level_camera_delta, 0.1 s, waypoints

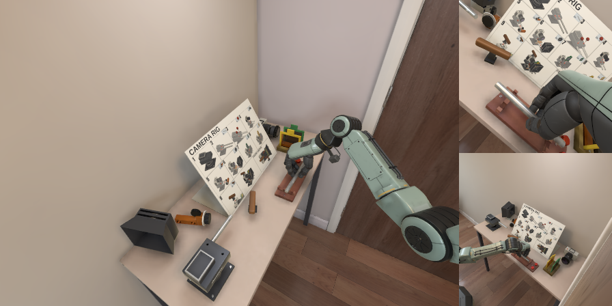R 210 633 620, 0 100 0, -90 0 44, 8, tips 20 43 149, 26 71 150, 5 69 149, -17 65 145. Base. Camera 704, -6 63 77, 100 10 0

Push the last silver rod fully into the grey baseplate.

R471483473499500500492t502521492i500487495m500496498r500497499 B500500500
